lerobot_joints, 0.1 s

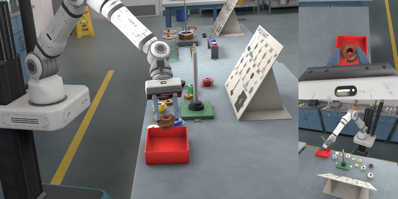R joints 19 39 90 -62 37 -84, 678 -338 895, 25 -65 -72, -93 -37 0, 46. Torso joints 396. Camera 1006 -1502 1383, -29 90 -33, 96 29 -7
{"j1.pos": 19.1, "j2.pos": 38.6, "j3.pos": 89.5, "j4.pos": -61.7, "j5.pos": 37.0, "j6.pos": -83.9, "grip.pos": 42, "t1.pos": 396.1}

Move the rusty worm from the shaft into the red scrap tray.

{"j1.pos": 19.1, "j2.pos": 40.1, "j3.pos": 90.1, "j4.pos": -64.2, "j5.pos": 36.1, "j6.pos": -81.0, "grip.pos": 31, "t1.pos": 396.0}
